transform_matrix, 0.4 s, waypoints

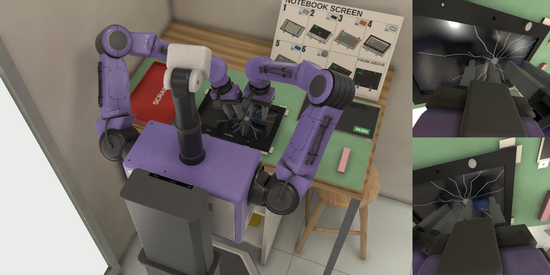R 434 -63 55, -1 0 -100, -2 -100 0, 35. L 423 17 36, 0 -33 -94, -1 -94 33, 29. Base. Camera -566 -350 1228, 56 28 -78, 38 -92 -6
right matrix: 1.000 -0.016 -0.005 0.434 -0.016 -1.000 -0.001 -0.063 -0.005 0.001 -1.000 0.055; gripper: 0.035
left matrix: 1.000 -0.012 0.003 0.423 -0.010 -0.942 -0.334 0.017 0.007 0.334 -0.942 0.036; gripper: 0.029
base: 0.000 0.000 0.000

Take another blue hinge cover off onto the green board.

right matrix: 1.000 -0.015 0.001 0.535 -0.015 -1.000 -0.002 -0.065 0.001 0.002 -1.000 0.049; gripper: 0.025
left matrix: 1.000 -0.010 -0.007 0.422 -0.011 -0.941 -0.338 0.016 -0.003 0.338 -0.941 0.026; gripper: 0.030
